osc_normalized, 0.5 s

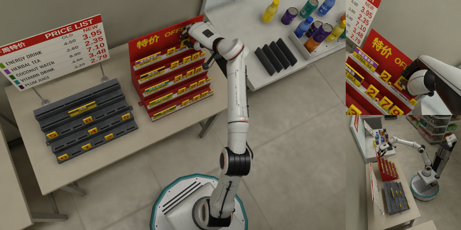R 739 -305 292, 37 2 -93, 93 3 37, 0, tips 26 76 170, 32 97 182, 5 91 182, -13 47 96, -28 47 89. Base. Camera 223 278 1353, 24 -28 -93, -58 -81 9

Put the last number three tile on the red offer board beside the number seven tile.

[0.000, -0.003, -0.063, 0.002, -0.008, 0.016, 1.00, 0.000, 0.000, 0.000, 0.000, 0.000, 0.000, 0.000, 0.000, 0.000, 0.000, 0.000, 0.000, 0.000, 0.000, 0.000, 0.000, 0.000, 0.000]
